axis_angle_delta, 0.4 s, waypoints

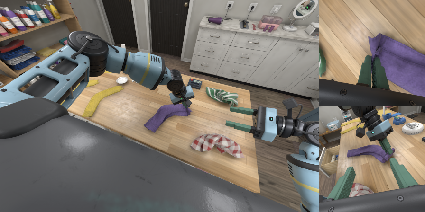R 464 -143 1017, 17 92 -34, 98 -18 -2, 68. L 560 32 890, 23 -39 -89, -43 79 -45, 5. Base. Head 22 52. Camera 139 28 1385, 57 23 -79, 37 -93 0

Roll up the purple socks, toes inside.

right position: 0.0 0.0 0.0
left position: -0.7 1.3 -0.2; rotation: -0.88 -0.47 0.00 13.0; gripper: 0.3
base: 0.0 0.0 0.0
